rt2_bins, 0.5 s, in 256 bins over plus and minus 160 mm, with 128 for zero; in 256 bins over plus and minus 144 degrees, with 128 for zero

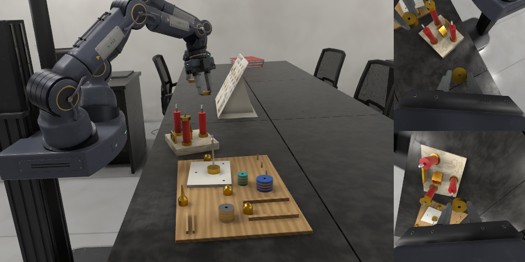R 472 192 209, 16 -21 -96, 79 62 0, 36. L 419 395 225, -23 -38 -90, -86 52 0, 37. Base. Camera 481 -1149 483, -4 95 -31, 100 2 -6

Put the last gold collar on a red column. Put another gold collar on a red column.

0 128 129 124 128 128 128 187 128 128 128 128 128 128 185 128 128 128
